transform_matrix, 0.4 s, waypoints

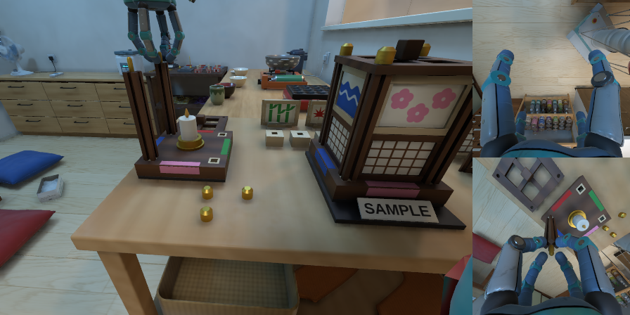R 586 -243 193, -2 0 -100, -71 71 1, 23, tips 0 -18 122, 18 0 122, 0 18 122, -17 0 121. L 337 381 332, 0 0 -100, 0 -100 0, 126, tips 0 73 123, 73 0 123, 0 -73 123, -73 0 123. Base. Head -41 30. Camera 146 -59 228, 66 -57 -50, -65 -76 0
right matrix: -0.706 -0.708 -0.019 0.586 -0.708 0.706 0.002 -0.243 0.012 0.014 -1.000 0.193; gripper: 0.023; thumb: 0.000 -0.018 0.122; index: 0.018 0.000 0.122; middle: 0.000 0.018 0.122; ring: -0.017 0.000 0.121
left matrix: 1.000 0.000 -0.002 0.337 0.000 -1.000 0.000 0.381 -0.002 0.000 -1.000 0.332; gripper: 0.126; thumb: 0.000 0.073 0.123; index: 0.073 0.000 0.123; middle: 0.000 -0.073 0.123; ring: -0.073 0.000 0.123
base: 0.000 0.000 0.000
head: -0.711 0.522

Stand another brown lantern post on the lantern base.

right matrix: -0.706 -0.708 -0.019 0.586 -0.708 0.706 0.002 -0.243 0.012 0.015 -1.000 0.253; gripper: 0.029; thumb: 0.000 -0.021 0.123; index: 0.022 0.000 0.123; middle: 0.000 0.022 0.123; ring: -0.021 0.000 0.123
left matrix: 1.000 0.000 -0.001 0.337 0.000 -1.000 0.000 0.381 -0.001 0.000 -1.000 0.332
